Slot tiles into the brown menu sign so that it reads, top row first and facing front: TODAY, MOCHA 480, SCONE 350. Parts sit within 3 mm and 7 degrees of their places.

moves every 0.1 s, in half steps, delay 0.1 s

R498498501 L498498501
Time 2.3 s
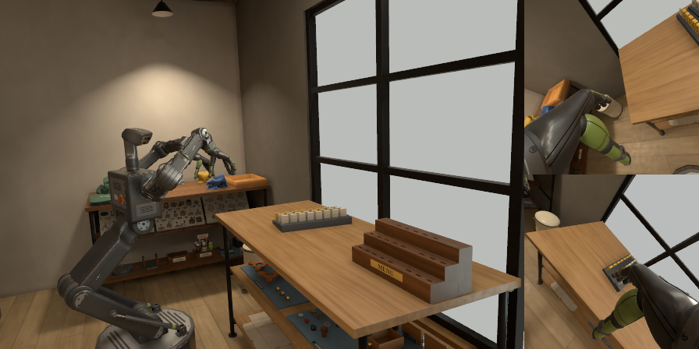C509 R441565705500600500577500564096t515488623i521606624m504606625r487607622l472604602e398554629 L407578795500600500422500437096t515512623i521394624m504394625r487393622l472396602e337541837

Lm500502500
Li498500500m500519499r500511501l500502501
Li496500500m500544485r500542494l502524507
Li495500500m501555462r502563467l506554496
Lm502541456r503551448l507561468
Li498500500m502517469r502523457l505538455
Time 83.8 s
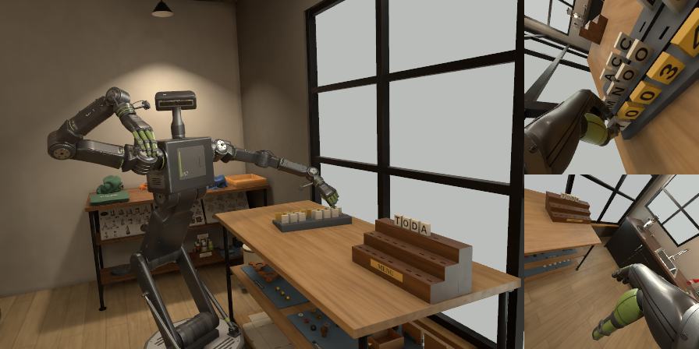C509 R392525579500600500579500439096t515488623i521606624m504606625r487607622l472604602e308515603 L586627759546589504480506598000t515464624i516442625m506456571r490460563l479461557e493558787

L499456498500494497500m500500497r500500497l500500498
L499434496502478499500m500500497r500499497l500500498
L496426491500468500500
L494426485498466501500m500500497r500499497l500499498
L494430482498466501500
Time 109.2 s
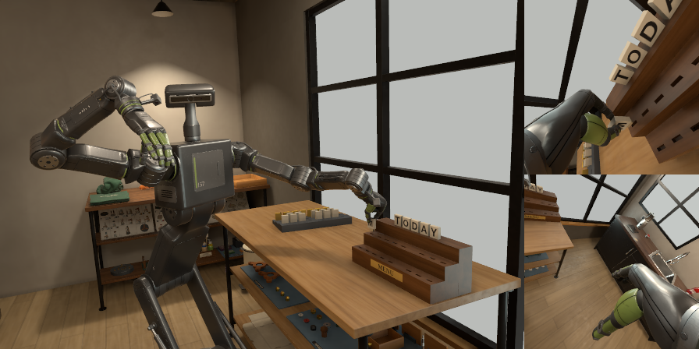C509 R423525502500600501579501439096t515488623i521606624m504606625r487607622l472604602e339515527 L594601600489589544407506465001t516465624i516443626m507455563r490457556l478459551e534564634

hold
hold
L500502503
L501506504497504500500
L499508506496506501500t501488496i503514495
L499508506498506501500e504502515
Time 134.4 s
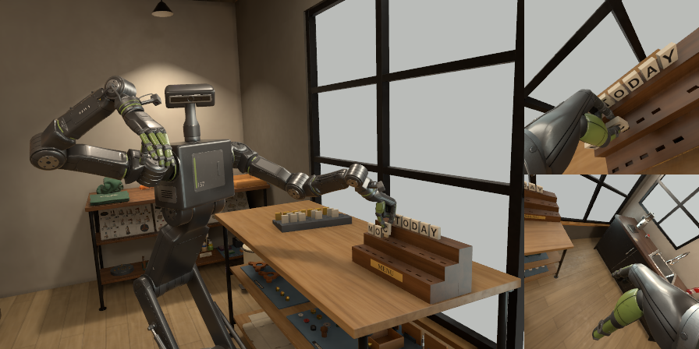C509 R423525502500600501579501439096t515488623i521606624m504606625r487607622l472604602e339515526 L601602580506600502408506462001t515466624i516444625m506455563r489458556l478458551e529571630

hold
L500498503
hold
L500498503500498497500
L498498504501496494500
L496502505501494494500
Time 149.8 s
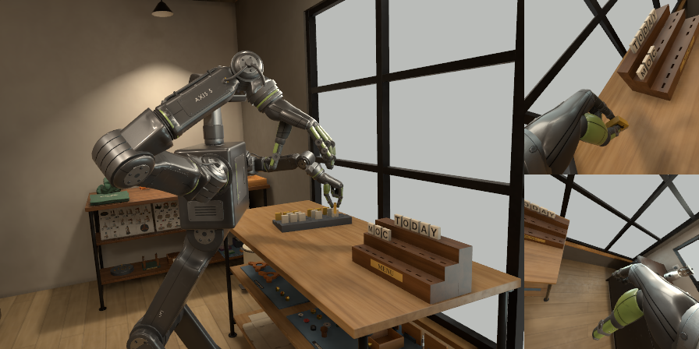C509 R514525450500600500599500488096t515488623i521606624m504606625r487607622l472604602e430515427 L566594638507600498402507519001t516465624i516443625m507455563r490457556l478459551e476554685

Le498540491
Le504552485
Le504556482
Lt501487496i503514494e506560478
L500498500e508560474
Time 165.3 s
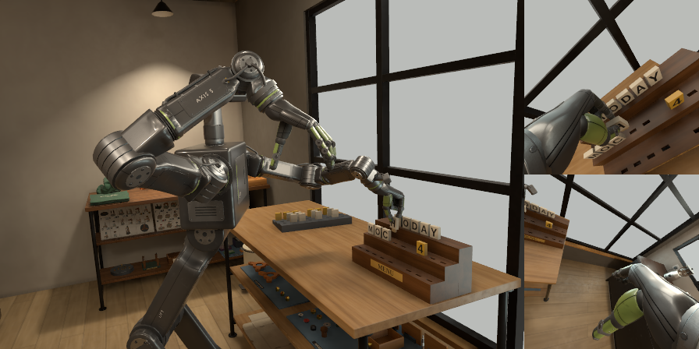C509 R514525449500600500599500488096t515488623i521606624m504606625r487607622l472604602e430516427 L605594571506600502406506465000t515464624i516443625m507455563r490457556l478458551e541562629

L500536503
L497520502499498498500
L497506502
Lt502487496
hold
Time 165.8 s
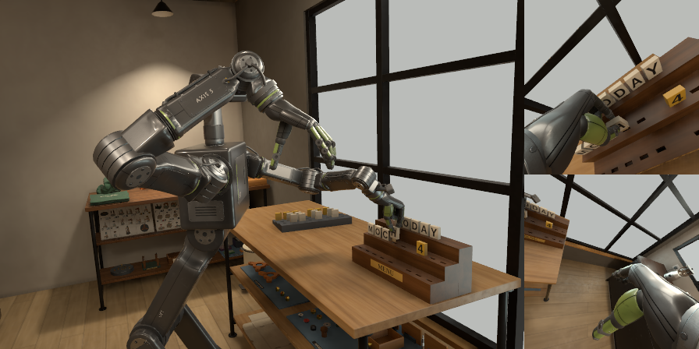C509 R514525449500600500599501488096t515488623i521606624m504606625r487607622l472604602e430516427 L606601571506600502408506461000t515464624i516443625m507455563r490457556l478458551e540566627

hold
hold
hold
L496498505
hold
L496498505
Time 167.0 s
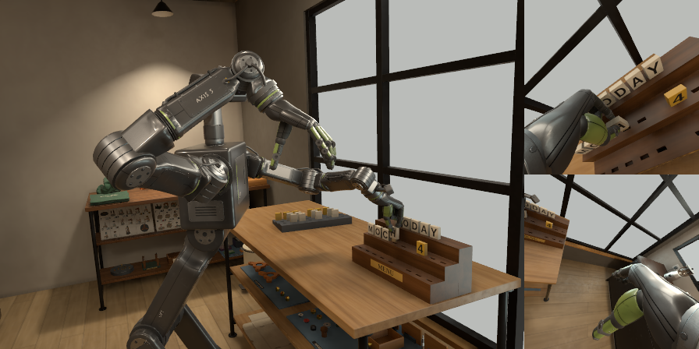C509 R514525449500600500599501488096t515488623i521606624m504606625r487607622l472604602e430516427 L605602572508600502409508460000t515464624i516443625m507455563r490457556l478458551e540567627

L497510502499498498500
L497510502
L500510503
L500510503
L497508502
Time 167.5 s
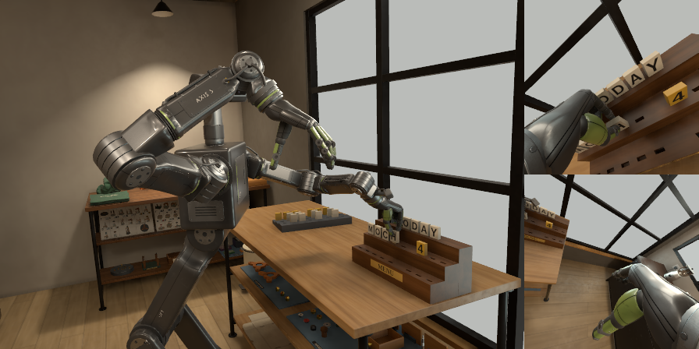C509 R514525449500600500599501488096t515488623i521606624m504606625r487607622l472604602e430516427 L605605572509600501409509459000t515464624i516443625m507455563r490457556l478458551e539569627

hold
L498500501
hold
hold
L498500504t502490497i501510497
L498500504500502500500t501496499i501503499
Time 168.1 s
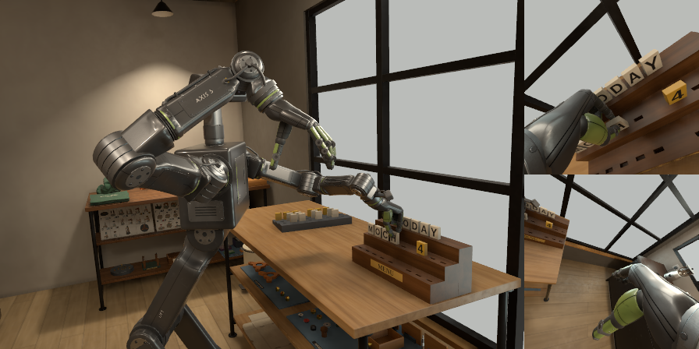C509 R514525449500600500599501488096t515488623i521606624m504606625r487607622l472604602e430516427 L605606571509600501409509459000t515464624i516443625m507455563r490457556l478458551e539569627

Lt500501500i500499500
Lt500503500i500497500
Lt499503500i499497500
Lt500502500
L498494501t500505500i499495500m500500502r500501502l500501501
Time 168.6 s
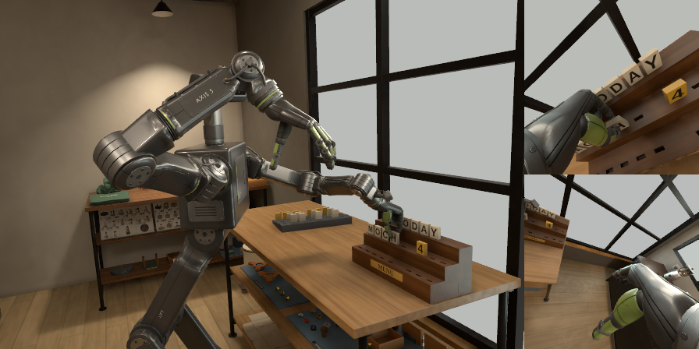C509 R514525449500600500599501488096t515488623i521606624m504606625r487607622l472604602e430516427 L605606572509600501409509459005t515467624i516439625m507455563r490457556l478458551e538569627

L497484500t500509500i500491500m500501505r500502504l501502503
L497472500m500501504r500503505l501502506
L497460502500502500500i500495500m499501507r500501506l500500504
L494454509500504500500m499500506l500500502e505476514
L488462527500510500500m500500506r500499503l500500502e498478534
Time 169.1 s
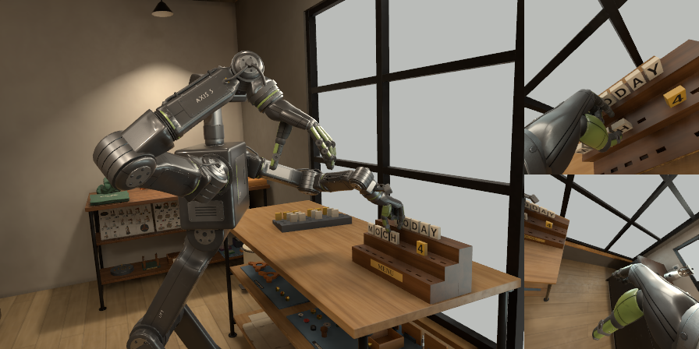C509 R514525449499600500599501488096t515488623i521606624m504606625r487607622l472604602e430516427 L605600571509600501409509460018t515476624i515430625m506457570r490459562l478460556e539567627

L479474548500514500500m500500502r500500502
L468482574500516500500m500500502r500500502
L460484593500518500500l500500501
L452484603500520503500r500501501
L449486606500522503500l501500501
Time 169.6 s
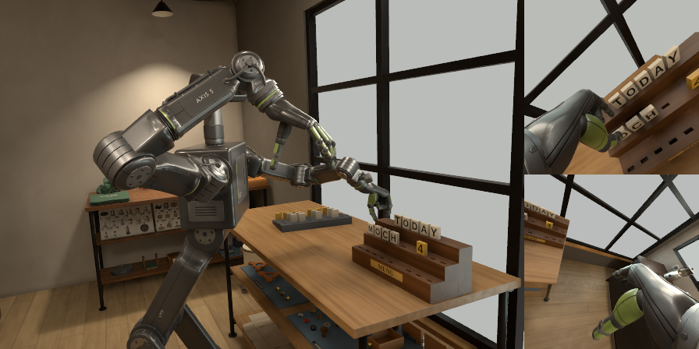C509 R514525450500600500599501488096t515488623i521606624m504606625r487607622l472604602e430516427 L597594590510600500404510474019t515477624i515430625m506457574r490459565l478460558e533564646

L450488607498522501500e415466606
L450490607498522501500
L450492607501520502500
L450492607501520502500
L450494607498518501500l500501501
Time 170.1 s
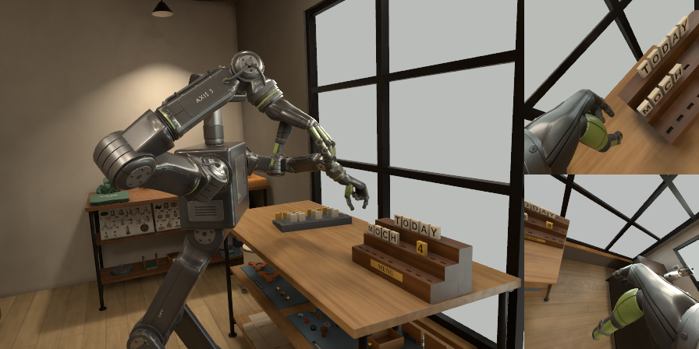C509 R514525450500600500599501488096t515488623i521606624m504606625r487607622l472604602e430516427 L584591619509600499401509495019t515477624i515430625m506457574r490460566l479460559e508555675

L452496603498516501500
L458496591500516500500
L466498575500512500500
L477502550500506500500
L489504528
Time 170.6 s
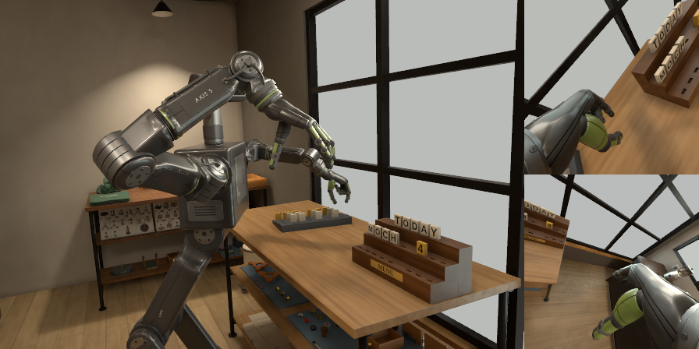C509 R513525450500600500599500488096t515488623i521606624m504606625r487607622l472604602e430516427 L573591644509600498401509509019t515477624i515430625m506457574r490460566l479461560e481538686

L497502512
hold
hold
L500498500500502500500
hold
hold
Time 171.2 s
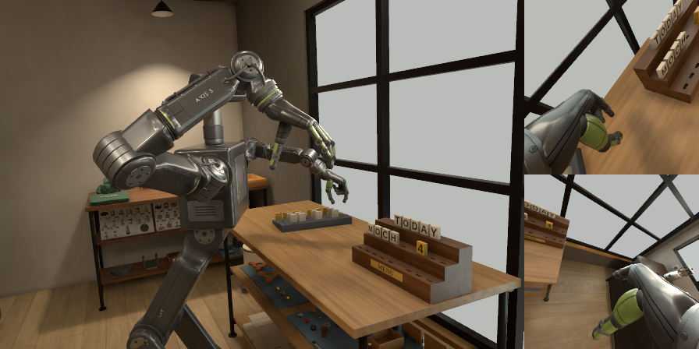C509 R514525450500600500599500488096t515488623i521606624m504606625r487607622l472604602e430516427 L572591646508600498401509510019t515477624i515430625m506457574r490460566l479461560e478535687

hold
hold
L499500498
L500500497
L500500497
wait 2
B498501498
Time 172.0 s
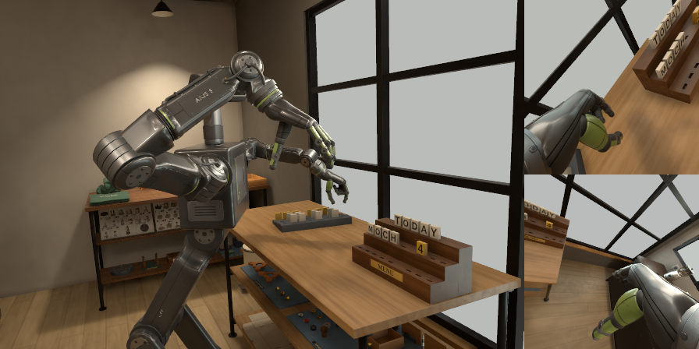C509 R514525450500600500599500488096t515488623i521606624m504606625r487607622l472604602e430516427 L572591646509600498401509510019t515477624i515430625m506457574r490460566l479461560e478535687

B494505493
B487511486
B480517478
B474522471
B469527464
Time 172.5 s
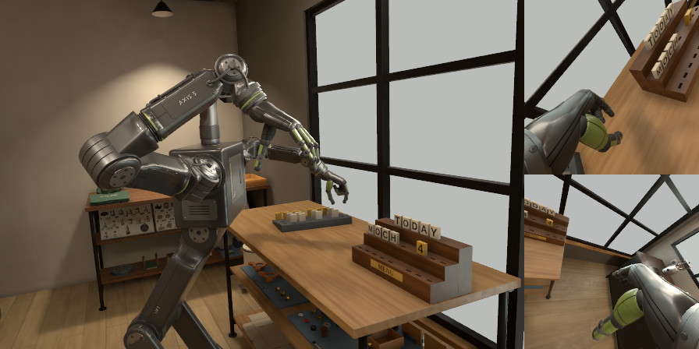C509 R503525452499600501599501483096t515488623i521606624m504606625r487607622l472604602e420516433 L571591645508600498402508515019t515477624i515430625m506457574r490460566l479461560e478535691

B464532458
B459536453
B456540450
B453542446
B451544443
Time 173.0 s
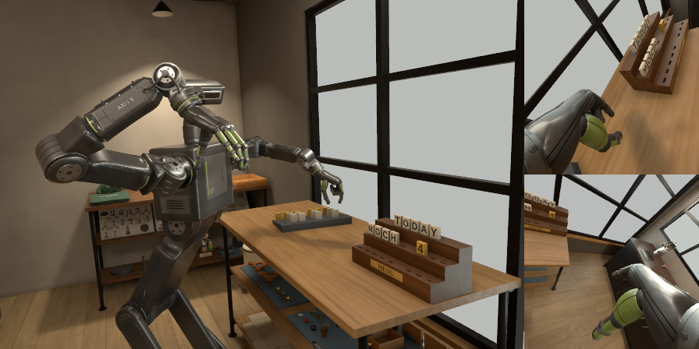C509 R465525468500600501594501466096t515488623i521606624m504606625r487607622l472604602e383516461 L566591646508600496406509532019t515477624i515430625m506457574r490460566l479461560e483535706

B450546442
B450546441
B450546441
B451544443
B453542446
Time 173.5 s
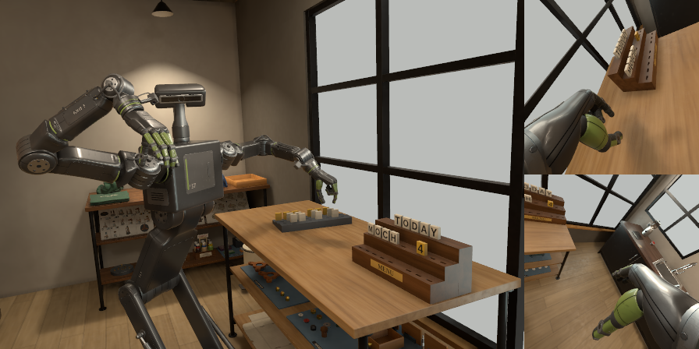C509 R422525498500600500584500446096t515488623i521606624m504606625r487607622l472604602e341516509 L561591648507600495415509553019t515477624i515430625m506457574r490460566l479461560e494535724

B456539450
B460536454
B464532459
B469527465
B475522471
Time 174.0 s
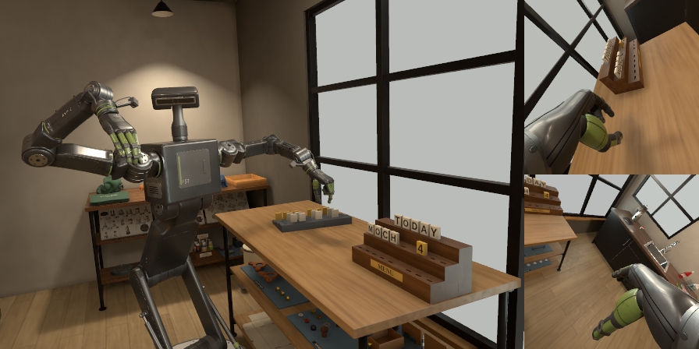C509 R394525528500600500573500432096t515488623i521606624m504606625r487607622l472604602e315516555 L557591651506600493426509567019t515477624i515430625m506457574r490460566l479461560e505535738

B481516478
B487510485
B494505493
hold
hold
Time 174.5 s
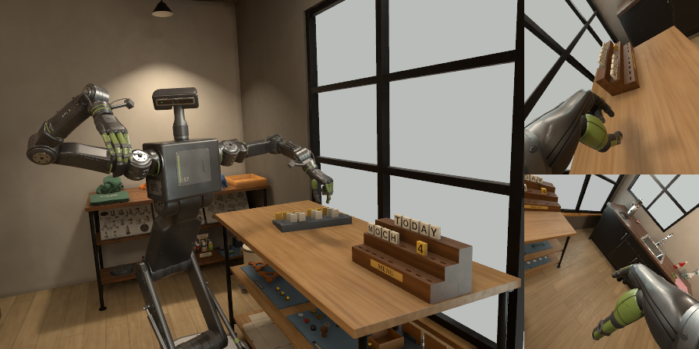C509 R385525539500600500569500427096t515488623i521606624m504606625r487607622l472604602e307516574 L556591651505600493430509571019t515477624i515430625m506457574r490460566l479461560e511536743

hold
hold
hold
hold
hold
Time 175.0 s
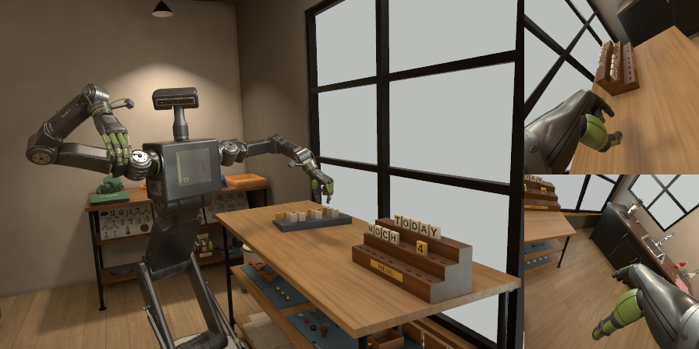C509 R386525538500600500569500427096t515488623i521606624m504606625r487607622l472604602e307516574 L556591651505600493430509571019t515477624i515430625m506457574r490460566l479461560e510535743

Le499492498
hold
Re500502500 Le500486497
hold
Le500484497
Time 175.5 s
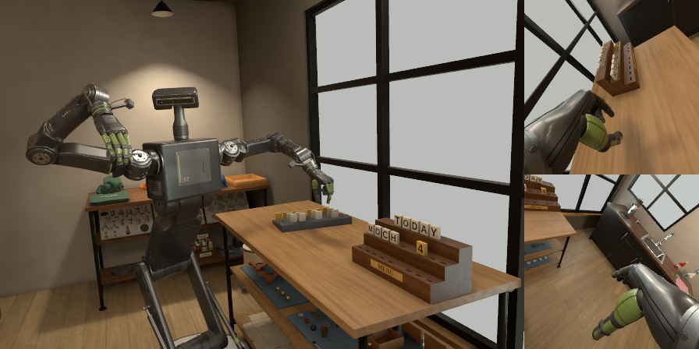C509 R386525538500600501569501427096t515488623i521606624m504606625r487607622l472604602e307516574 L556592651505600493430508571019t515477624i515430625m506457574r490460566l479461560e510534743

Le500478497
Le501470494
Le501466492
Le501466492
L500496500e500458490
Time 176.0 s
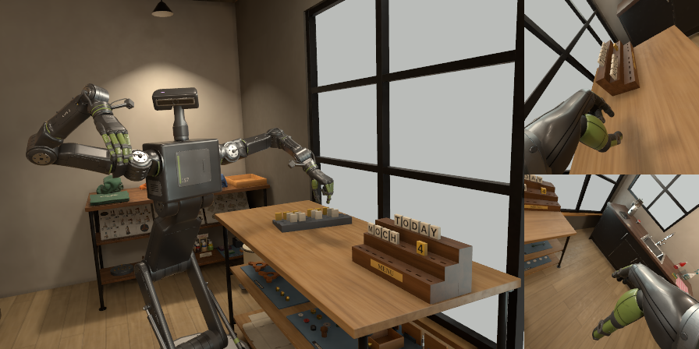C509 R386525538500600500569500427096t515488623i521606624m504606625r487607622l472604602e307516574 L556592651505600493430509571019t515477624i515430625m506457574r490460566l479461560e511527741

Le501448482
Le500442477
Le500440473
L500498500e500442467
Le499444466
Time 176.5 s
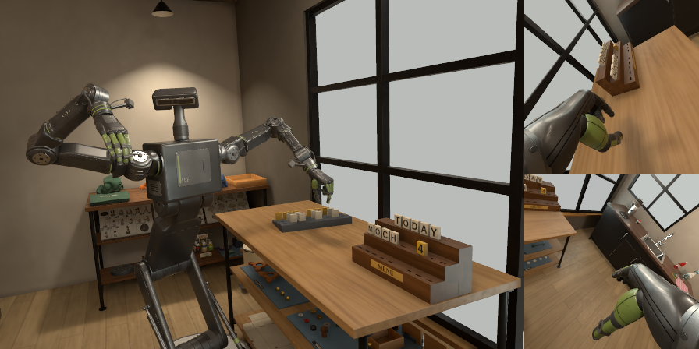C509 R386525538500600500569500427096t515488623i521606624m504606625r487607622l472604602e307516574 L556591651505600493430508571019t515477624i515430625m506457574r490460566l479461560e511513736

Le498450464
Le498456467
Le498462467
L501498502e497466470
Le498472474
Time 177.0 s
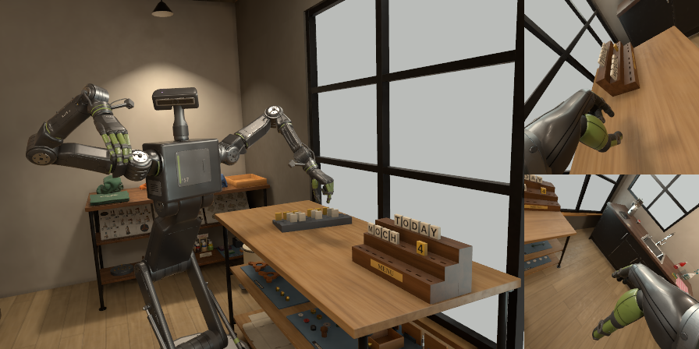C509 R386525538500600500569500427096t515488623i521606624m504606625r487607622l472604602e307516574 L556591651505600493431508571019t515477624i515430625m506457574r490460566l479461560e510500726

Le499476476
Le499482478
Le498484481
Le497486482
Le498488484
